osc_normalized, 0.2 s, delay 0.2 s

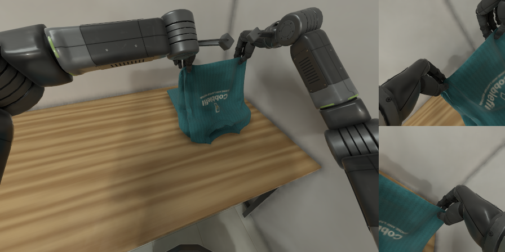R 746 -192 259, 41 14 -90, 85 30 44, 3, tips 10 31 124, 24 48 125, 3 51 127, -13 49 122, -28 49 109. L 671 3 259, 44 0 -90, -90 0 -44, 1, tips 18 -36 125, 21 -53 126, 4 -50 126, -13 -47 122, -27 -49 109. Base. Head 0 35. Camera 169 -1 461, 71 0 -71, 0 -100 0

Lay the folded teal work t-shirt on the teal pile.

[0.090, 0.032, -0.081, -0.012, 0.019, 0.004, 1.00, 0.000, 0.000, 0.000, 0.000, 0.000, 0.000, 0.000, 0.000, 0.000, 0.000, 0.000, 0.000, 0.000, 0.000, 0.000, 0.092, 0.036, -0.078, 0.000, 0.000, 0.000, 1.00, 0.000, 0.000, 0.000, 0.000, 0.000, 0.000, 0.000, 0.000, 0.000, 0.000, 0.000, 0.000, 0.000, 0.000, 0.000, 0.000, 0.000, 0.000, 0.000, 0.000]
